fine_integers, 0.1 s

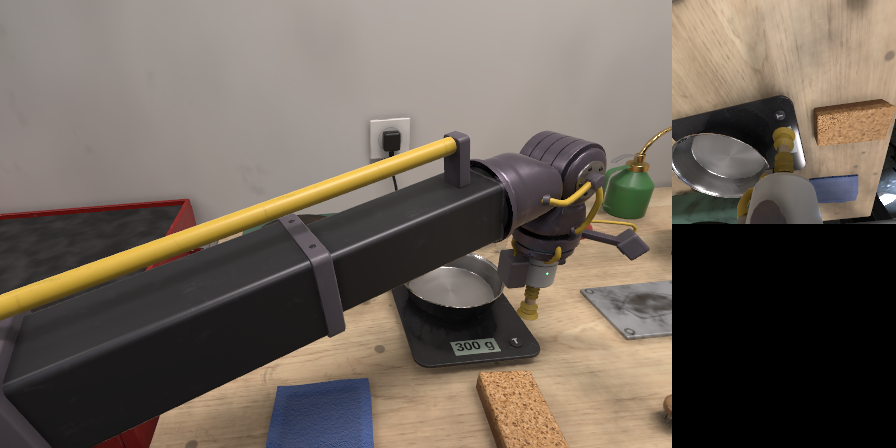R 815 287 74, 0 0 -100, 0 -100 0, 40. Camera 562 -94 431, 5 88 -48, 100 -8 -5
81480,28683,7412,31414,4,3,4000

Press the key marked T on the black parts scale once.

81381,28952,6600,31414,0,0,4000
